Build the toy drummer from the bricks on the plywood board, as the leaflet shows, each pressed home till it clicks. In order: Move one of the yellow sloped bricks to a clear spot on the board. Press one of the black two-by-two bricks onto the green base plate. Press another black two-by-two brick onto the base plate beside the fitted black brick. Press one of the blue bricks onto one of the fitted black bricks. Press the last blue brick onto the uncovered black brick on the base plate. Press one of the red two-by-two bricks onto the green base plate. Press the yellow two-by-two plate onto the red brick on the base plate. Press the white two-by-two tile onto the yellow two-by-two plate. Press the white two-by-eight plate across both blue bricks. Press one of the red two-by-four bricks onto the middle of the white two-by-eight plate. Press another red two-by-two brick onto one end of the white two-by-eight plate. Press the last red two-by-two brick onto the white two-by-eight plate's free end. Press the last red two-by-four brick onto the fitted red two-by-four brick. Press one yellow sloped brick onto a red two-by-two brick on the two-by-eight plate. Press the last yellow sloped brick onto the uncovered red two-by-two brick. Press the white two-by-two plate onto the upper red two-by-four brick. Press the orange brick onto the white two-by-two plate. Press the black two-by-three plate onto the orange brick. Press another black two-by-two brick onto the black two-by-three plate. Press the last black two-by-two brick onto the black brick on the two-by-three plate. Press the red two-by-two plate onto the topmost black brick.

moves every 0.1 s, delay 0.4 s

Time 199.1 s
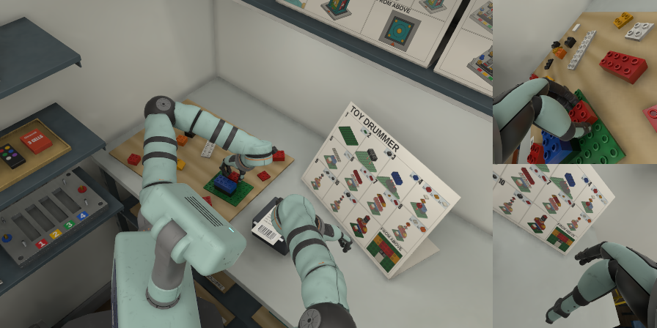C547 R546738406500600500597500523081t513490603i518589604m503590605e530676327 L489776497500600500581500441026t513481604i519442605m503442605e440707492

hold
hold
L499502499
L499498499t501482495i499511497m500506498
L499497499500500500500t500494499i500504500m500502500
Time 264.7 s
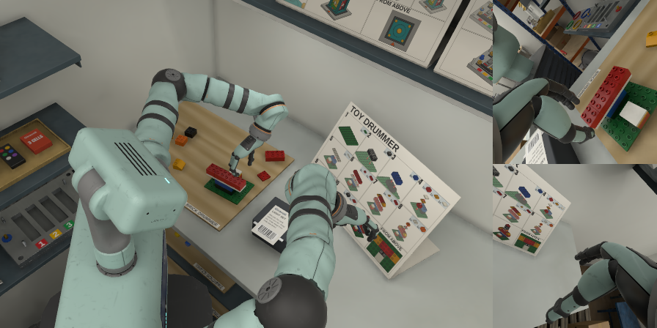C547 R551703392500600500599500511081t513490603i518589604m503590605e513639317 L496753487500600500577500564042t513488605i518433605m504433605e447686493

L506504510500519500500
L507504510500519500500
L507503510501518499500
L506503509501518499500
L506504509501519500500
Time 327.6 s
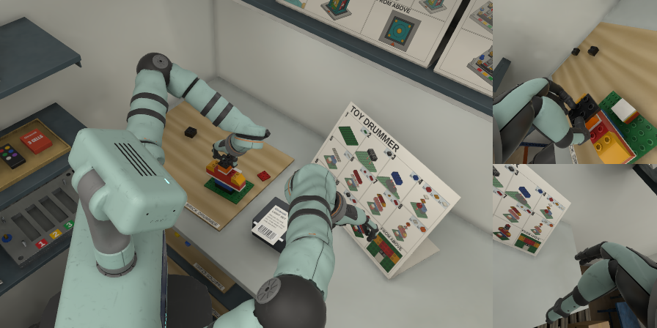C547 R551703391500600500599500511081t513490603i518589604m503590605e513639317 L482753490500600500582500442009t514477590i515446590m505463562e441672490

L499505500
L499504500t500497499i500504499m500500498
L499499500t500499500i500502500m500499500
L499493500t500501500i500499500m500500501
L499487500t500502500
L498484498t500503501i500497500
L498482497t499506500i499494500m500500502
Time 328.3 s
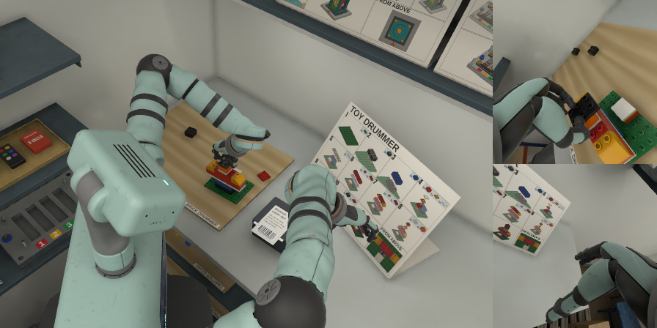C547 R551703391500600500599500511081t513490603i518589604m503590605e513640318 L483753489500600501582500442009t515476589i515446590m505463557e441673491

L498482498t499507501i499493501m500500503
L499488499i499494501m500500503
Li499496501m500500503
L499498500
hold
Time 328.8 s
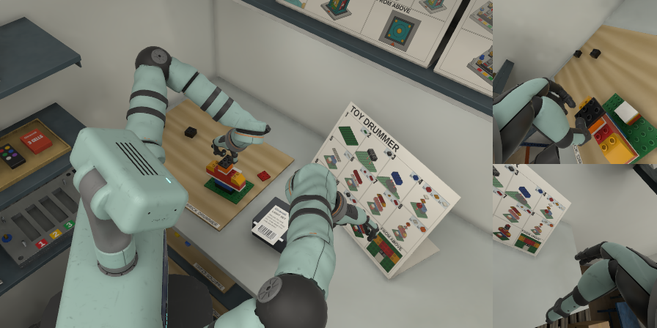C547 R551703392500600500599500511081t513490603i518589604m503590605e513639317 L483748489500600500582500442013t514479590i515443590m505463558e441665488

hold
Lt500502503i500497505m500500504
Lt500508510i500489512m499499518
Lt502518513i502480513m498481536
Lt500523509i503478507m498454538
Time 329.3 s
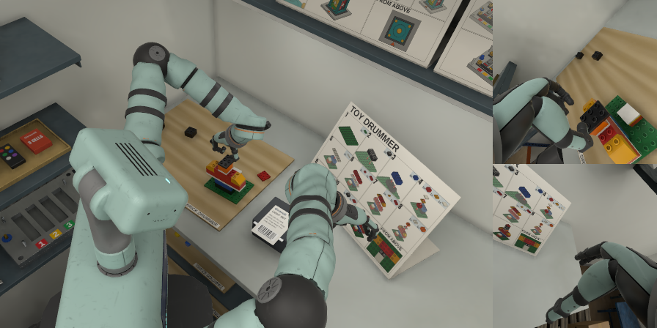C547 R551703392500600499599500511081t513490603i518589604m503590605e513639318 L483745490500600500582500442021t514484591i514437591m505463562e441662487

Lt500519504i504486502m499454526
Lt498510500m500463509
Lt499504499i502498500m500482500
hold
L498497500t499497501i501505501m500502499
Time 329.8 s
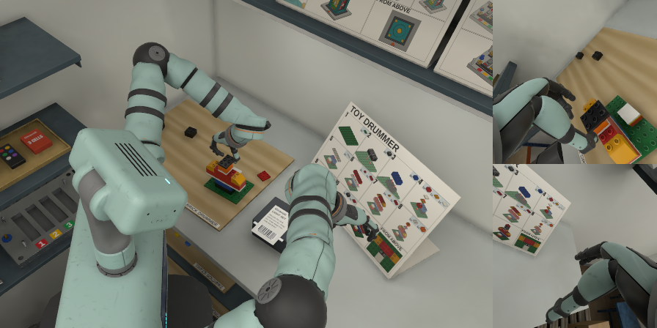C547 R551703392500600500599500511081t513490603i518589604m503590605e513639317 L483745489500600500582500442054t515500604i515417605m504449597e441662487

L492493508500499500500t499491501i500512501m500510500
L483490517500498500500t500486501i500512501m500512500
L474497526500496500500t500486500i500508499m500513500
L468507534500495500500t500489500i500508499m500512500
L465512538500495500500t500497500i500501500m500504500
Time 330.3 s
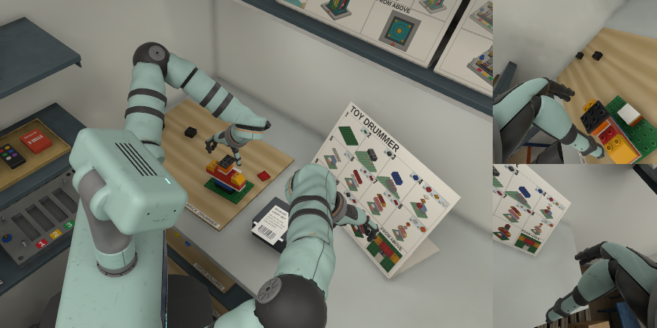C547 R551703392500600500599500511081t513490603i518589604m503590605e513639317 L482745490500600500582500442080t513510603i518412605m503412605e440662486

L464513539501495500500t500493500i500505500m500502500
L464514539501495500500t500497500i500502500m500502500
L464514538501495500500t500495500i500504500m500505500
L464513538501495500500i500505500m500504500
L464513538501495501500t500496500i500503500m500501500
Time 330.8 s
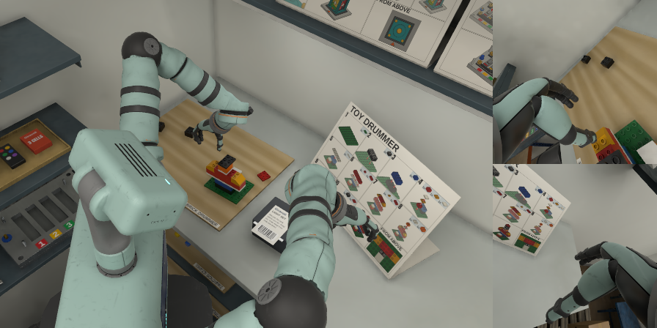C547 R551703391500600500599500511081t513490603i518589604m503590605e513639317 L469746505500600499586499448052t513493604i518427605m503429605e437651480

L464513538501495501500t500499500m500501500
L464514538501495500500t500498500i500501500m500501500
L464514538501495500500t500501500m500501500
L465514538501496500500
L465514538501496500500t500501500
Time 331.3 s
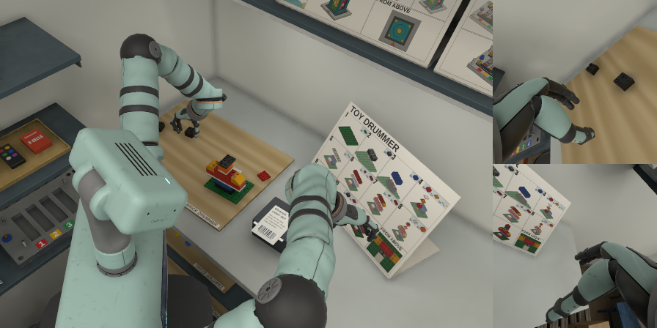C547 R551703392500600500599500511081t513490603i518589604m503590605e513639317 L449754527500600500590499457043t513488605i518432605m503433605e436654482

L465515537501495501500
L470517531501496501500
L478519523501497500500
L487512512
L495504502
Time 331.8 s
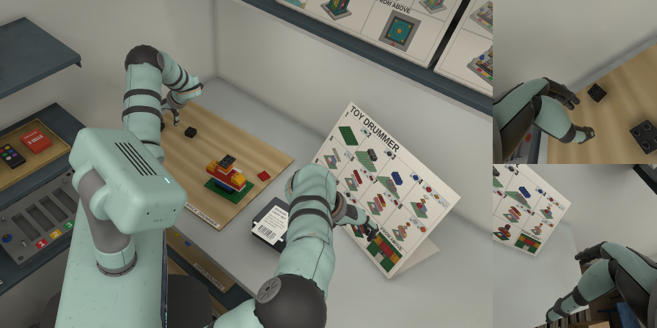C547 R551703392500600500599500511081t513490603i518589604m503590605e513639317 L430763548501600500594499466042t513488605i518433605m503433605e436666488

hold
hold
hold
hold
L499499500
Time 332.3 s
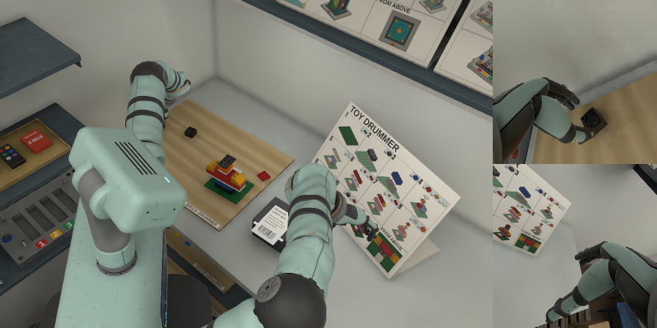C547 R551703392500600500599500511081t513490603i518589604m503590605e513639317 L420770559500600500596500470042t513488605i518433605m503433605e435680492

hold
hold
hold
L500507498
L500515498t500497500i500503500m500503500
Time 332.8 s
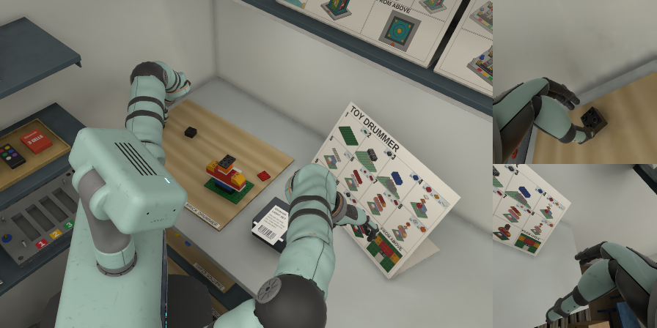C547 R551703392500600500599500511081t513490603i518589604m503590605e513639317 L420770559500600500595500470042t513488605i518433605m503433605e435680492

L499516499t500495500i500505500m500505500
L499512499i500505500m500505500
L499505498500500500500t500495500i500505500m500505500
Lt500496500i500505500m500505500
Lt500496500i500505500m500505500
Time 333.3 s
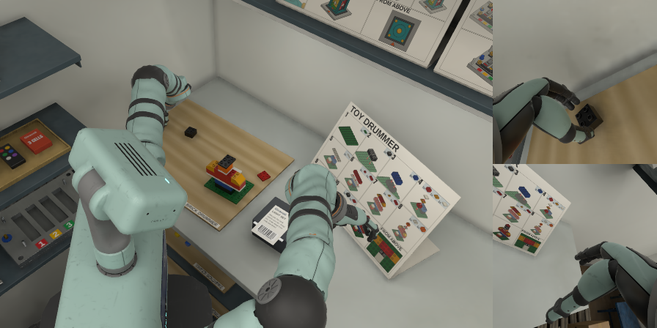C547 R551703391500600500599500511081t513490603i518589604m503590605e513639317 L420775559500600500595500470040t513487605i518434605m503435605e436683493

Lt500501500i500506500m500505500
Lt500495499i500503499m500501499
L499499499t501485497i500507498m500503499
L501498498t502475493i500511496m500505498
L506490492500501500500t502476493i500513496m500507498
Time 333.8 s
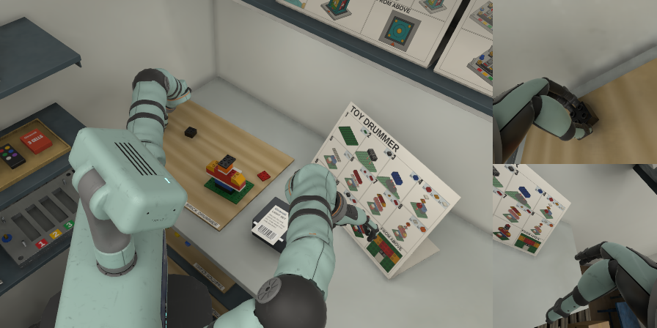C547 R551703391500600500599500511081t513490603i518589604m503590605e513639317 L420777558500600500596500470029t513483605i518441606m503441606e436686493

L512482484500502500500t502476492i499516495m500509497
L520478474500503500500t502477493
L527479466500504500500
L530480463500504500500
L531480463499504500500
